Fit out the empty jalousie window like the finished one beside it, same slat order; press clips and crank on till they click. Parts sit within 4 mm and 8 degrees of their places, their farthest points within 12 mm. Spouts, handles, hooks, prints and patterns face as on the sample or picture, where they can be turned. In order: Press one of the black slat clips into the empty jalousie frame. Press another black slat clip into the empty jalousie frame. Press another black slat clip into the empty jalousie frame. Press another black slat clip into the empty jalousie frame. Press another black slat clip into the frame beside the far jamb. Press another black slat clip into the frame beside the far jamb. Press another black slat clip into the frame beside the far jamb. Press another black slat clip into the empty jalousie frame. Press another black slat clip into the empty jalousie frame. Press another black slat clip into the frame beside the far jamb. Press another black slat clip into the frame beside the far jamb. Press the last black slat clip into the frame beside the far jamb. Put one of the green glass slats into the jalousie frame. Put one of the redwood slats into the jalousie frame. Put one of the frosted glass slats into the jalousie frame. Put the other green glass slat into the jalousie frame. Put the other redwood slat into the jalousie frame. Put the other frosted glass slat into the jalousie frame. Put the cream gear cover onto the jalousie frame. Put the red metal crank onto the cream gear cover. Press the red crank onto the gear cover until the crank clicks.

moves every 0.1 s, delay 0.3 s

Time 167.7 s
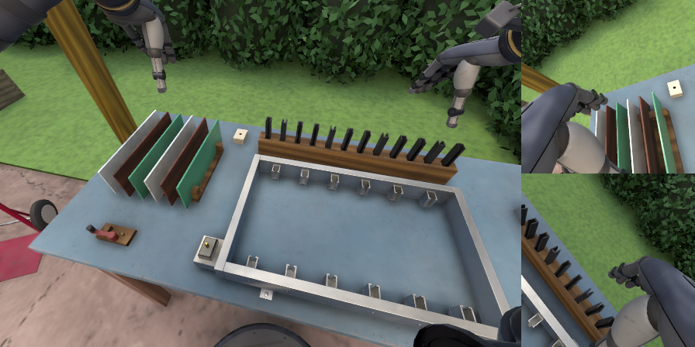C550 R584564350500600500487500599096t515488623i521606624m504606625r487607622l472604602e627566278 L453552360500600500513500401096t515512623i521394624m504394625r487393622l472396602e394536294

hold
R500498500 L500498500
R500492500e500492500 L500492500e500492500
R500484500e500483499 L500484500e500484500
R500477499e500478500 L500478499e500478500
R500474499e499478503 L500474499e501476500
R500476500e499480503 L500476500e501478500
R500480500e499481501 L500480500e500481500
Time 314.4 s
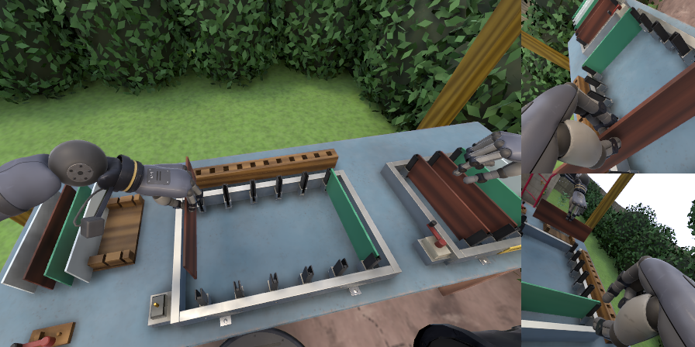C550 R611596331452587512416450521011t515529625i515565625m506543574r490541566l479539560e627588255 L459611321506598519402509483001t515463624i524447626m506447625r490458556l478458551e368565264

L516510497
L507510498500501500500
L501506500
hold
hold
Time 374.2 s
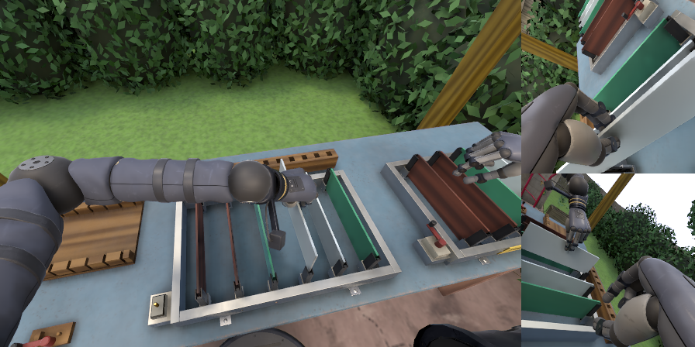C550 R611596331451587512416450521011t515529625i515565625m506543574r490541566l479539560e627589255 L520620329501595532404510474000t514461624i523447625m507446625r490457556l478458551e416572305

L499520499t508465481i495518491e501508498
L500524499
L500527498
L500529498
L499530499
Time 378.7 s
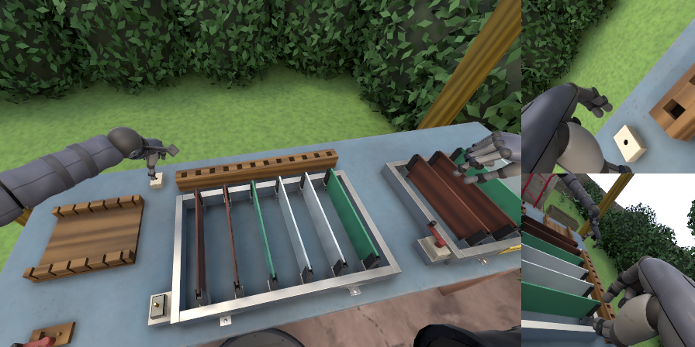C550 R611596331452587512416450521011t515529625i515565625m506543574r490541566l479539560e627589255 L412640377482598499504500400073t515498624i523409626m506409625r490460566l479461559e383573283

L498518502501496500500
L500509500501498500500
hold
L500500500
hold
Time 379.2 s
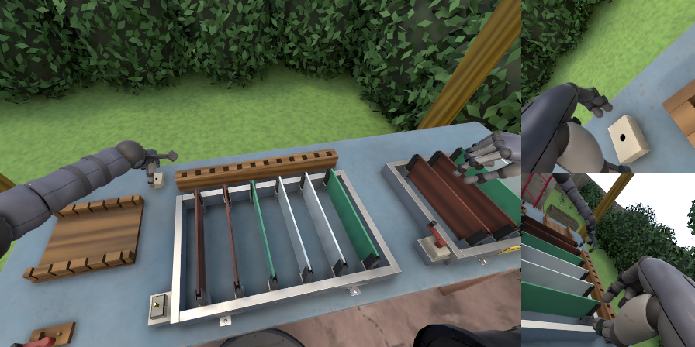C550 R611596331451587512416450521011t515529625i515565625m506543574r490541566l479539560e627589255 L405654380483599496518500402073t515498624i523409626m506409625r490460566l479461559e389581286

L501501500t500496500i500503500m501504500
L502507499t500495500i500504500m501505500
L502513498i500504500m500505500
L501514499t500495500i500504500m500505500e504502502
L500512500t500496500i500504500m500505500e504502503
L500506500t500496500i500504500m500505500
L500502499t500496500i500504500m500505500
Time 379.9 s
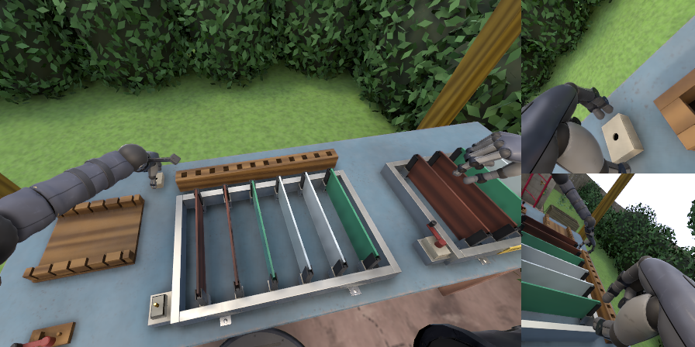C550 R611596331451587512416450521011t515529625i515565625m506543574r490541566l479539560e627589255 L405657380483599497518500402065t515494624i523413626m507413625r490460566l479461559e391583286

Lt500496500i500505500m500505500
L500500500t500496500i500505500m500505500
Lt500501500i500505500m500502500
Li500505500m500499500
Lt500497500i500501500m500502500
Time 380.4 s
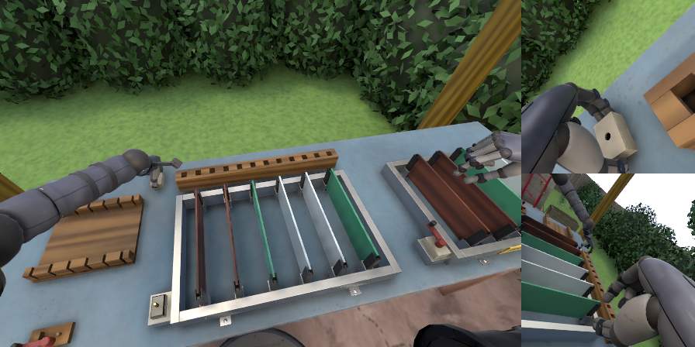C550 R611596331451587512416450521011t515529625i515565625m506543574r490541566l479539560e627588255 L405660380483599497518500402054t515488624i523418626m506420625r490460566l479461559e392583286

Lt501488499i500503499m500505499r500500498l500499499
Lt502481498i500505499m500508498r500500497l501500497
L500499500t501481498i499508499m500508498l501499497
L500492500t501481498i499509499m499510498r500500497
L501484498i499510499r500500497l501500498
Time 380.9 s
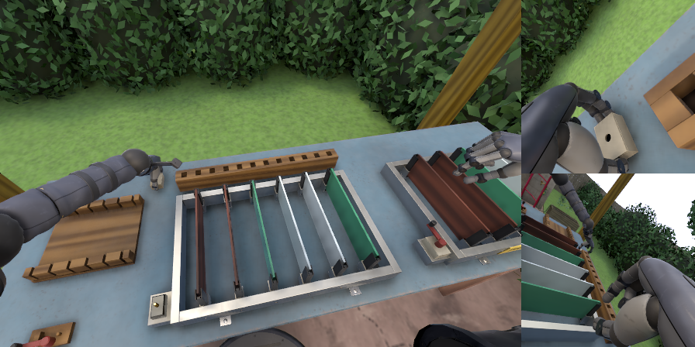C550 R611596331451587512416450521011t515529625i515565625m506543574r490541566l479539560e627589255 L405660380483599497519500402050t515488624i523422626m506423625r490460565l479461559e392583287

L505478491500501500500t501482497l500500498
L511476481r500500497l500500498
L517478470499502500500
L523483461499502500500r500499497l500499498
L526486457500502500500e482493482
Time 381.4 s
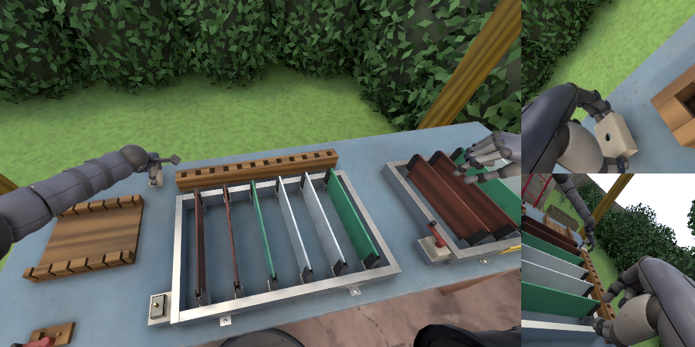C550 R611596330451587512416450521011t515529625i515565625m506543574r490541566l479539560e627588255 L406654378483599497518500402048t515486625i523423625m506423625r490460561l479460555e388581285

L527488456500503500500
L527488455499503500500m500509498r500499499l500499498
L527488455499503500500
L527488455499503500500
L527488455499502500500t500481497r499499499e494498492
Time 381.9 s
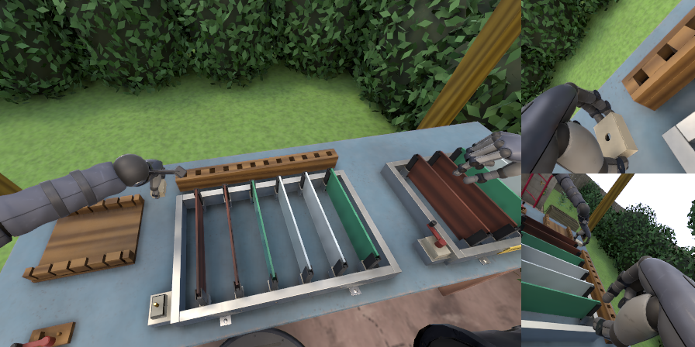C550 R611596331451587512416450521011t515529625i515565625m506543574r490541566l479539560e627589255 L419644358483598498514501401048t515487624i523423625m506423625r490459558l479459553e378577275

L527489455499502500500e497498496
L526489456499503500500
L526490457499503500500
L525491459499502500500
L521497465499502500500
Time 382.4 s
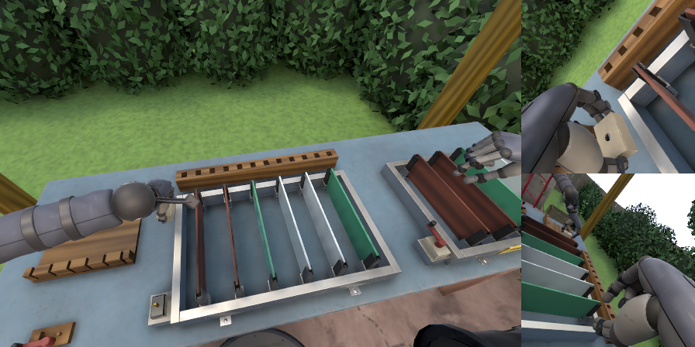C550 R611596331451587512416450521011t515529625i515565625m506543574r490541566l479539560e627589255 L434637333482598499509501400048t515486624i523423625m506423625r490458556l478459551e374577269

L516504474e506509504
L510509485e505508503
L504511493e502505501
L501508497
hold
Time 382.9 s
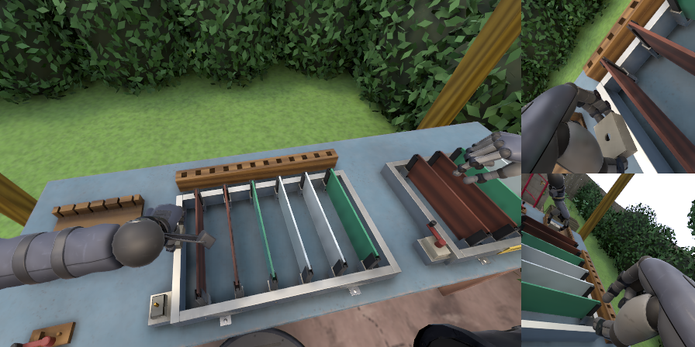C550 R611596331451587512416450521011t515529625i515565625m506543574r490541566l479539560e627589255 L446635313482598499505500400048t514486624i523423625m506423625r490458556l478458551e376581270

hold
L500500500500501500500
hold
hold
B499500501
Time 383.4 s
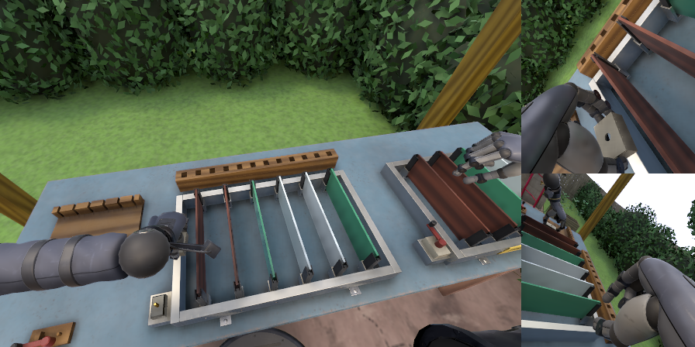C550 R611596331451587512416450521011t515529625i515565625m506543574r490541566l479539560e627589255 L447638311482598499505500400048t514486624i523423625m506423625r490458556l478458551e377582270

B490500508
L500499500 B475500521
R499498497 B461499534
L499497494 B454498541
B455498539
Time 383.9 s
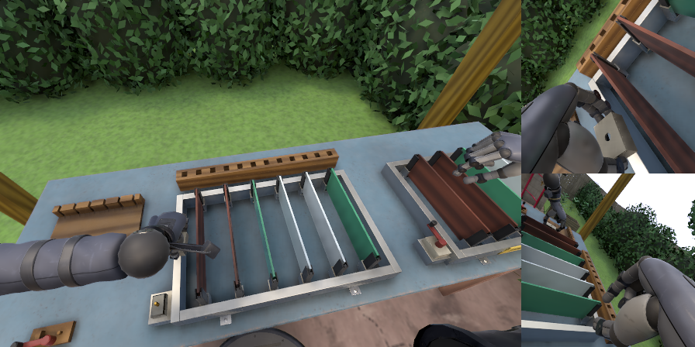C550 R611596330451587512416450521011t515529625i515565625m506543574r490541566l479539560e627589254 L447638311482598499504500400048t514486624i523423625m506423625r490458556l478458551e377582268

B463499530
B478499517
R503504504 L502502505t502482497r500499499
R501503504 L501502504
hold
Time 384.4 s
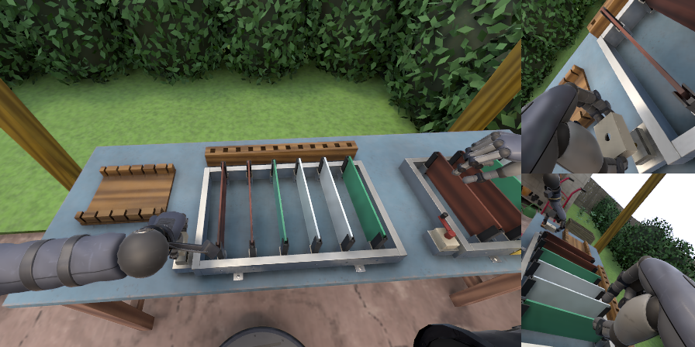C549 R611596331452587512416450520011t515529625i515565625m506543574r490541566l479539560e627589256 L447637312482598499504500400048t514486624i523423625m506423625r490458556l478458551e377582269

hold
R500498497
hold
L500500501
hold
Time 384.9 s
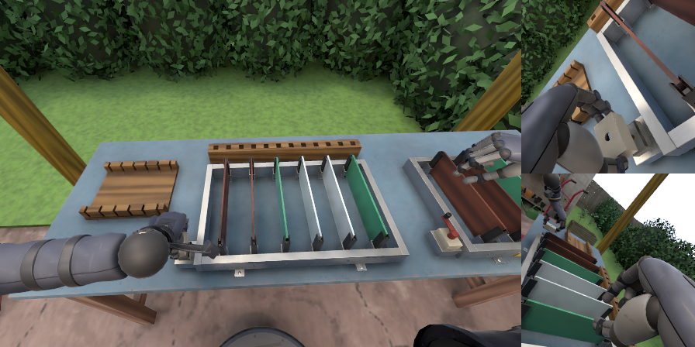C550 R611597330451587511416450521011t515529625i515565625m506543574r490541566l479539560e627589254 L447638310482598499504499400048t515486624i523423625m506423625r490457556l478458551e377582269

hold
hold
L500503500
L500507501
L500506501
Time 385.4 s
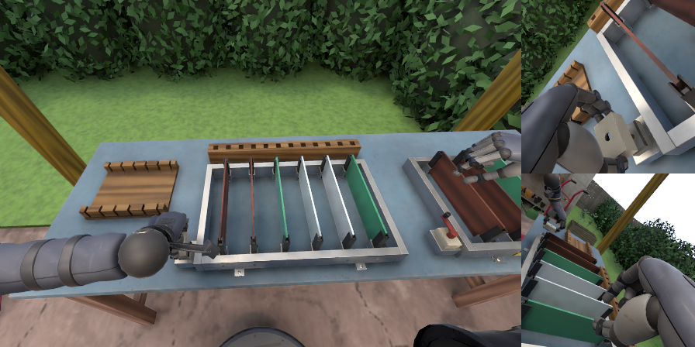C550 R611596330451587512416450521011t515529625i515565625m506543574r490541566l479539560e627589255 L447638311482598499504500400048t515486624i523423625m506423625r490457556l478458551e377582270

hold
hold
hold
L500503501500501500500
L500507503
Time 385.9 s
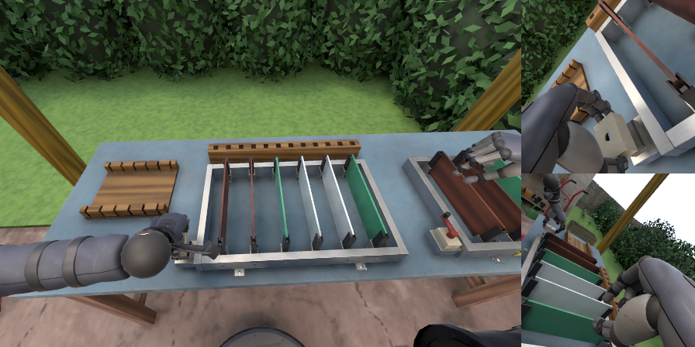C550 R611596331451587512416450521011t515529625i515565625m506543574r490541566l479539560e627589255 L447640311482598499504500400048t515486624i523423625m506423625r490457556l478458551e377583270

L500509503501501500500
L500509502
L500508501
L500508501
L500509500
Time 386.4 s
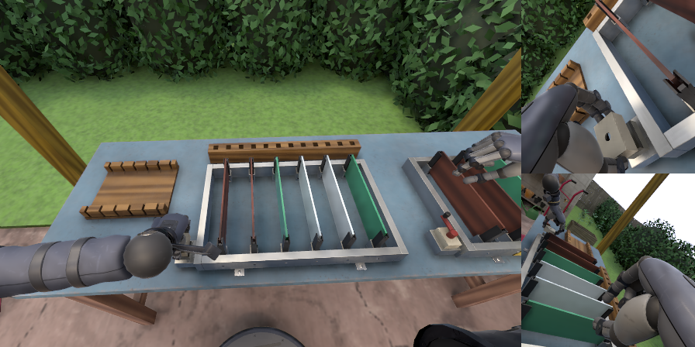C550 R611596331451587512416450521011t515529625i515565625m506543574r490541566l479539560e627589255 L447642312482598500503500400048t515486624i523423625m506423625r490457556l478458551e377584269

L500509500
L500509500
L499510499
L499512499
L500512500
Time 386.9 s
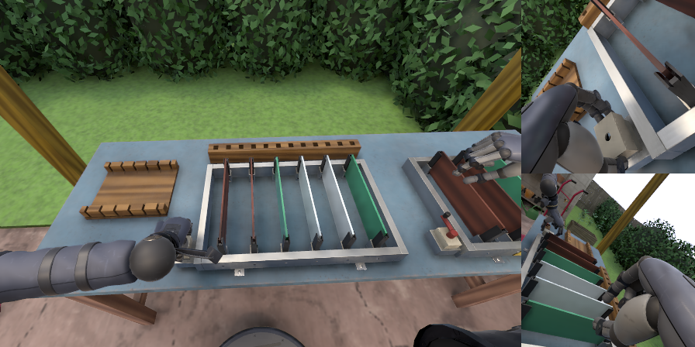C550 R611596331451587512416450521011t515529625i515565625m506543574r490541566l479539560e627589255 L447647313482598500502501400048t515486624i523423625m506423625r490457556l478458551e378586269

L500507500
hold
hold
L500501500t501486498i500506499m500507498
L500500500t500495500i500502500m500502500
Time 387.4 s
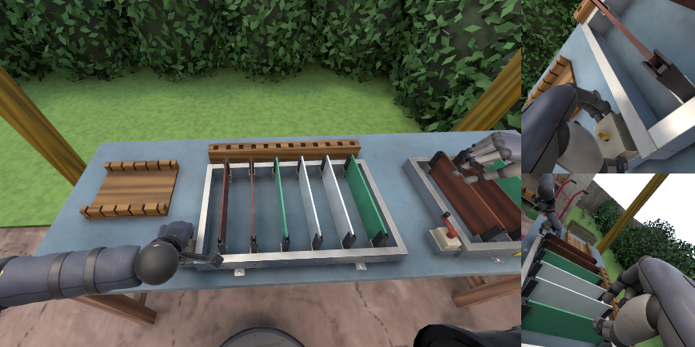C550 R611596331451587512416450521011t515529625i515565625m506543574r490541566l479539560e627589255 L447652313482598500503501400048t514487624i523423625m506423625r490457556l478458551e378588268

Lt500501500i500499500m500499500
L500498500t500502500i500498500m500498500
L500490500t500503500i500497500m500497500e498493503
L498481500t500504500i500496500m500496500e495488503
L490475499500499500500i500495500m500495500r500502504l500501504
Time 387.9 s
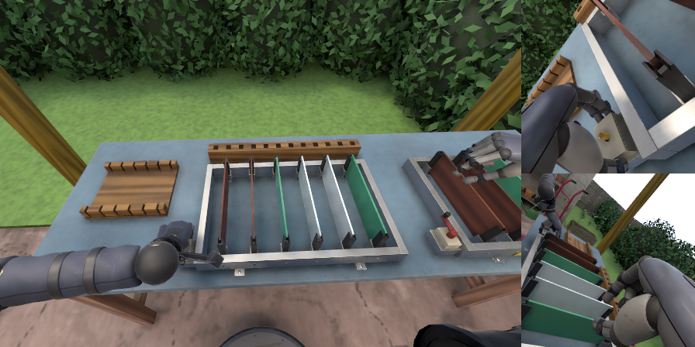C550 R611596331451587512416450521011t515529625i515565625m506543574r490541566l479539560e627589255 L447652313482598500503501400051t514489624i523422626m506422626r490457556l478458551e379588268

L479474497500498499500t501500500r500501504l500501503
L464483495500497499500r500502507l501502506
L452494494500496499500l500500503
L448501493500495499500r500500504l500500503
L448502494500495499500r500500502l500500502
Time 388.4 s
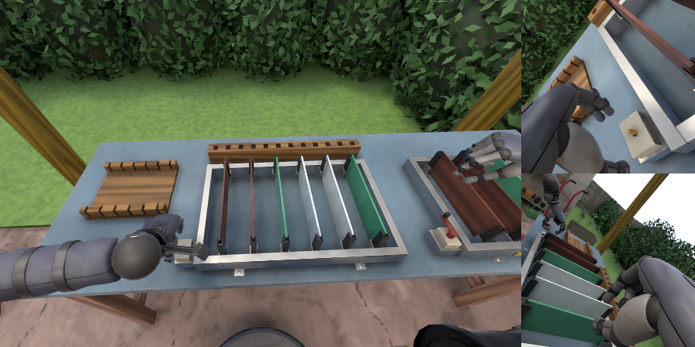C550 R611597331451587512416450521011t515529625i515565625m506543574r490541566l479539560e626589255 L440641312483599500505501400060t515492624i523416626m506416625r490459559l478460554e374582265

L448502494500495499500r500500502
L448503493500495499500r500500502
L448503493500495499500r500500502l501500501
L449503494500495499500
L453508494500496500500
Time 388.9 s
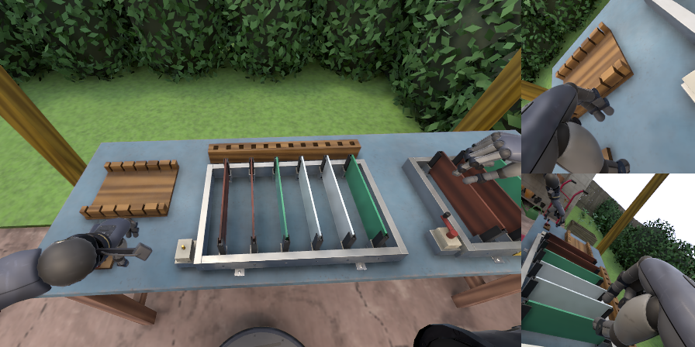C550 R611596331451587512416450521011t515529625i515565625m506543574r490541566l479539560e627589255 L414641309485599498513500401059t515491624i523416625m506416625r490459564l478460558e362568241

L459513495500496500500l500501501
L474515497
L488514498500499500500
L497509500
hold
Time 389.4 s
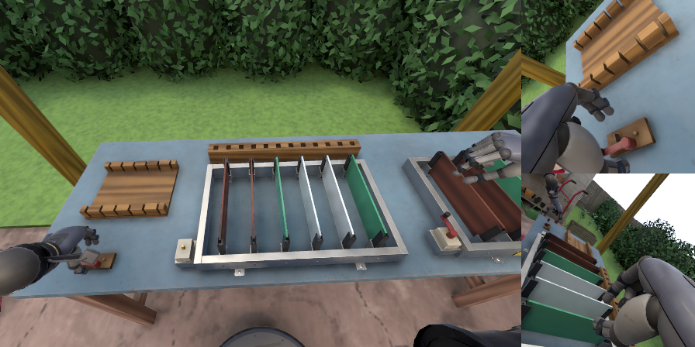C550 R611596331451587512416450521011t515529625i515565625m506543574r490541566l479539560e627589255 L386646305486599497522500402059t515491624i523416625m506416625r490459566l479461559e359557224

L500500500
hold
L500501499500499500500t500495500i500504500m500504500
L501506500500498500500t500494500m500505500
L502512500500497500500i500505500m500505500
L502514500t500496500i500505500m500505500
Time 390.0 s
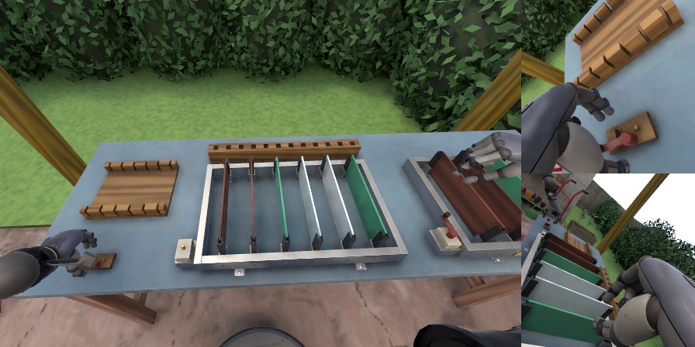C550 R611596331451587512416450521011t515529625i515565625m506543574r490541566l479539560e627589255 L385649305486599497522500402059t515491624i523416625m506416625r490459566l478461560e359558225

L501513499t500496500i500505500m500505500
L500512499i500505500m500505500
L500511500t500496500i500505500m500505500
L500506500t500496500i500505500m500505500
Lt500496500i500505500m500505500
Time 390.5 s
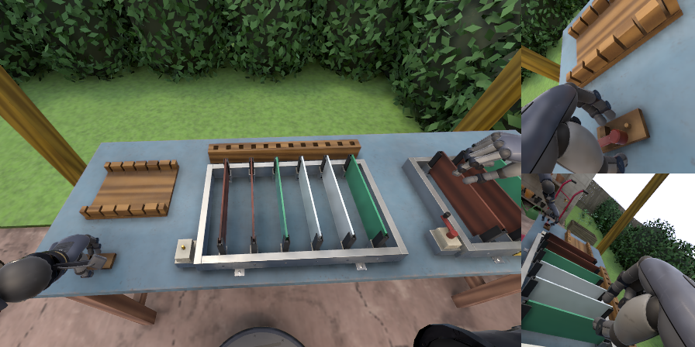C550 R611596331451587512416450521011t515529625i515565625m506543574r490541566l479539560e627589255 L385655305487599496525500403044t515483624i523424626m506424625r490459566l478461560e360561227

Lt500496500i500505500m500505500
Lt500496500i500506500m500505500
Lt500496500i500505500m500505500
Lt500496500i500506500m500505500
Lt500496500i500506500m500505500
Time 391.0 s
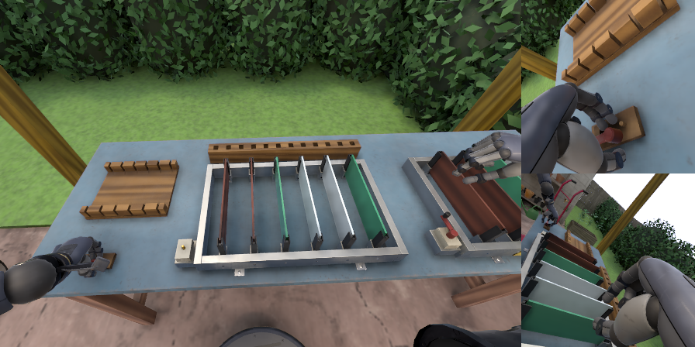C550 R611596331451587512416450521011t515529625i515565625m506543574r490541566l479539560e627589255 L385658305486599496525500403031t515478624i523432626m506432625r490459566l478461560e360563229

Lt499496500i500506500m500505500
Lt499496500i500506500m500505500
Lt500495500i500506500m500506500
Lt500498500i500507499m500503499
Lt500501500i500507499m500500499
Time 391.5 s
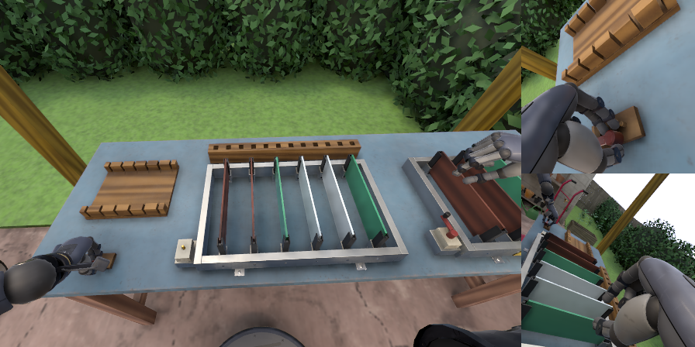C550 R611596331451587512416450521011t515529625i515565625m506543574r490541566l479539560e627589255 L385658305486599497525500403017t515472624i523440626m506440626r490459566l478461560e360563229

Lt500495499i500502499m500503499
Lt501489497i499502499m500505498r500500498l501499498
Lt501490498i499501499r500500497
L500499500t501490498l501500497
L500493500t501490498i500503499r500500497l501500497
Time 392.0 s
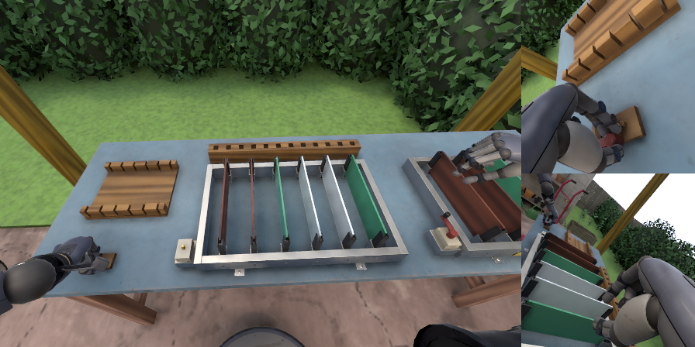C550 R611596331451587512416450521011t515529625i515565625m506543574r490541566l479539560e627589255 L385657305486599497525500403013t515472625i524446626m506442626r490459566l478461560e360562229

L500486501m500505498r500500497
L503480501500504500500t500491498r500500497l500500498
L508478501500510500500r500500497l500500498
L517480501500516500500
L526483502500520500500r500499497l500499498
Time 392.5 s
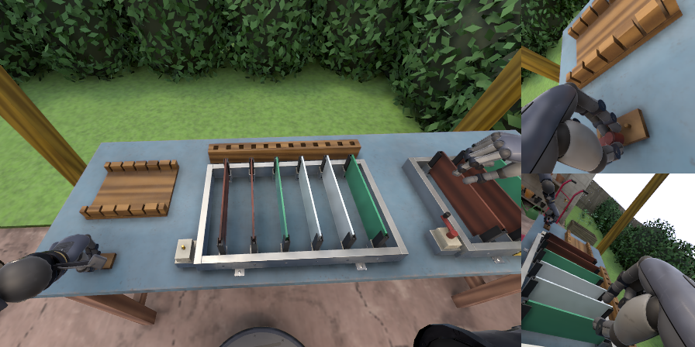C550 R611596331451587512416450521011t515529625i515565625m506543574r490541566l479539560e627589255 L386653305486599497524500403011t516470625i524445626m506442626r490460562l479461555e360561227

L533486503500524500500
L537489504500527500500
L538491505500528499500r500499498l500499499
L538491504500528499500
L537491504500528500500t500491497m499506497l500499499
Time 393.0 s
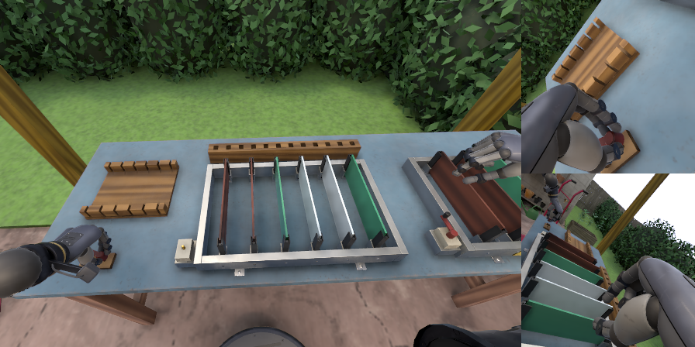C550 R611596331451587512416450521011t515529625i515565625m506543574r490541566l479539560e627589255 L399644306486599502488500401011t515470625i524445626m506442626r490459558l479460553e359557224

L536492504500528500500r499499499e500504518
L536492504500529500500e501504521
L536491504500529500500e502505524
L536492503500528500500e503506526
L536492504500526500500e505505531
